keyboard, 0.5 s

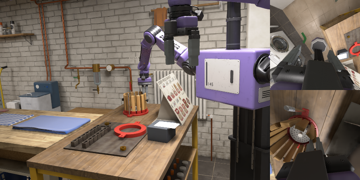R 53 366 1725, 0 100 -1, 100 0 7, 11. L 132 58 720, 0 100 0, -49 0 87, 94. Base. Camera 494, -1 19 98, 100 6 0

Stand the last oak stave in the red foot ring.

R> r1 w1 z21
